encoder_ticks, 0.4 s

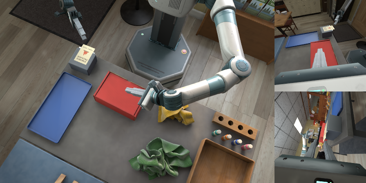R joints 10 95 -54 116 40 46 -69, 474 -365 97, 60 80 1, 4 -2 -100, 32. L joints 92 32 -85 76 -48 64 -58, 701 30 201, -6 -78 -62, -100 7 1, 0. Torso joints 560. Base. Camera 1059 189 1224, -34 -11 -93, -42 91 5
2166,3125,1428,3371,2499,2575,1261,32,3090,2416,1079,2913,1507,2781,1387,0,560,0,0,2048

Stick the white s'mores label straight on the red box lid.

2164,3081,1429,3371,2510,2533,1256,32,3082,2401,1093,2874,1521,2819,1339,0,560,0,0,2048
